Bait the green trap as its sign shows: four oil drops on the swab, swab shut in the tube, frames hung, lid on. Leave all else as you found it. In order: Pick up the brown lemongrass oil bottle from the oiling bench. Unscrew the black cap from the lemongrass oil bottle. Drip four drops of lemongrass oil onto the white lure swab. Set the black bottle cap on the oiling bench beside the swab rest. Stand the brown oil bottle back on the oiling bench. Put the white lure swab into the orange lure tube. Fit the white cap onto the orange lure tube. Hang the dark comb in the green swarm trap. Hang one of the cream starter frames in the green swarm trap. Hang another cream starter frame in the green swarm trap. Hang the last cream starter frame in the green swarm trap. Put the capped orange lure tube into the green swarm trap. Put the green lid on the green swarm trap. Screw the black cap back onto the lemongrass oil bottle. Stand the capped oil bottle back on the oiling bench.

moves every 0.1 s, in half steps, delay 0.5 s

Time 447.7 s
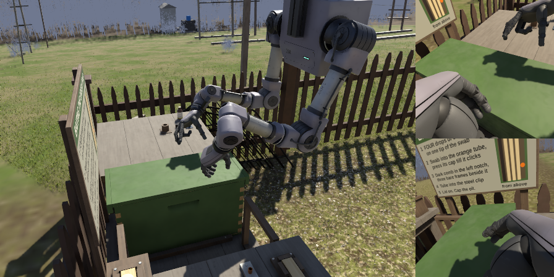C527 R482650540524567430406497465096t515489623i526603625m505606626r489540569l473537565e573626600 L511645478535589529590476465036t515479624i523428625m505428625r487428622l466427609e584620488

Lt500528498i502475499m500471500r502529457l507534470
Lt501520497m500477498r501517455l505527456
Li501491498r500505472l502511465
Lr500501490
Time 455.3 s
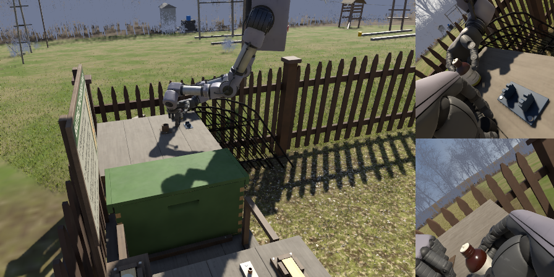C527 R455682688481531407402500520027t515525624i522567625m505567625r489540565l473538558e554623718 L454685657500600500497500400016t515469624i522439625m505437625r489460565l473462559e527620625

R464402520510500514500r500500497l500500498 L479436515527484519500t504466484i499516493m500519491r500500497l500500498
R450410522515502521500 L479440515527484517500t504465483i499517493m500520490l500499498
R442424520518502527500t506537484r500501497l500501498 L477446516530482515500r500499497l500499498
R440438518519502532500 L479450517530482513500l500499498
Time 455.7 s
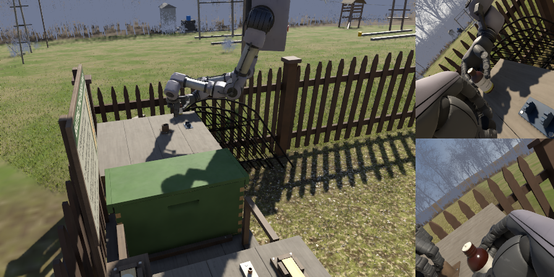C527 R455670690481531407402500520026t514526624i522567625m505568625r489540561l473538555e561624715 L451667659489599511503511401015t515468624i522439625m505437625r489460561l473462556e534623622

R442450518521504532500 L477452516530482513500
R447462515521506532500r500501499l500501499 L476454518530482513500t504468485i499515494m500519491r500499499l500499498
R449468511519506532500 L476458518530482511500r500498499
R453472512519508530500 L476460520531482509500t505466483i499516493m500520490l500499499
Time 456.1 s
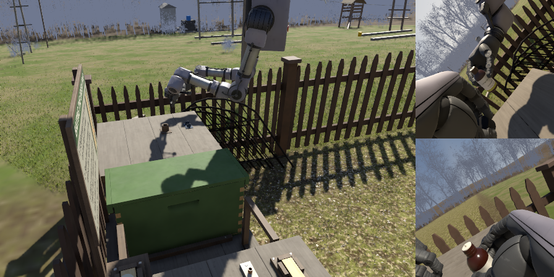C527 R445651695475538411403484520026t515526624i522567625m505567625r489540558l473538553e558624714 L446654663474592528513532406014t515467624i522440624m505437625r489460558l473462553e538624618

R453474512521510530500r500501499l500501499 L476460522531480508500l500499500
R454476510523510530500 L476460522531480508500t504472488i499513495m500517492l500499500
R456480510523510530500 L474464522532482506500t503476490i499511496m500515493
R458482509521512528500 L472466521532482504500
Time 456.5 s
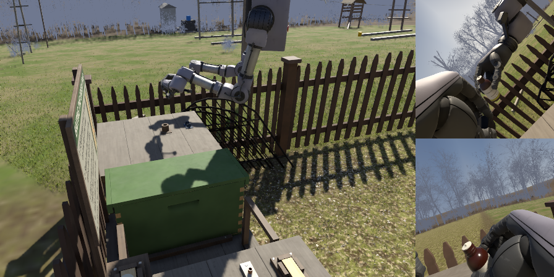C527 R433642699462544418411459519026t515526624i522567625m505567625r488542556l473539552e550621717 L441643668462582543521553418014t515467624i522440624m505437625r488458556l472461551e541625616

R458484509522512526500 L472468523532482502500
R460486507522514526500 L471470525532482502500
R458486509524516527500 L469472529533484500500
R460488507524516525500 L469476529531486497500
